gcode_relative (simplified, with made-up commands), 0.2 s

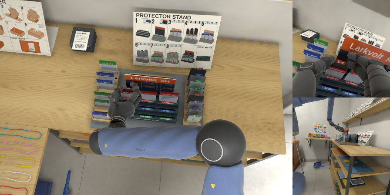R 927 -27 1078, 88 -22 -42, -11 -96 27, 36, tips 0 -30 176, 15 28 177, -15 28 178. Base. Camera 447 -66 2200, 36 -3 -93, -10 -100 0

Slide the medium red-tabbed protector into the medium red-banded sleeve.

G91 G1 X0.0 Y0.0 Z0.0 A0.0 B0.0 C0.0 S37.8
M100 (thumb) 0.0 -1.2 0.1
M100 (index) 0.0 1.3 1.0
